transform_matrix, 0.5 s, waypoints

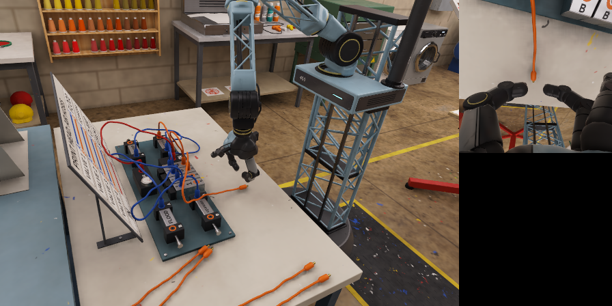R 623 185 82, -12 -7 -99, 11 -99 6, 27, tips 0 -26 158, 30 124 157, 0 24 160, -30 124 157. Base. Camera 1156 931 746, -46 -71 -54, -87 49 8
matrix: 0.986 0.112 -0.123 0.623 0.104 -0.992 -0.071 0.185 -0.130 0.058 -0.990 0.082; gripper: 0.027; thumb: 0.000 -0.026 0.158; index: 0.030 0.124 0.157; middle: 0.000 0.024 0.160; ring: -0.030 0.124 0.157
base: 0.000 0.000 0.000

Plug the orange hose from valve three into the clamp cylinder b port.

matrix: 0.982 0.120 -0.143 0.632 0.111 -0.991 -0.072 0.186 -0.151 0.055 -0.987 0.045; gripper: 0.026; index: 0.030 0.125 0.157; ring: -0.030 0.125 0.157
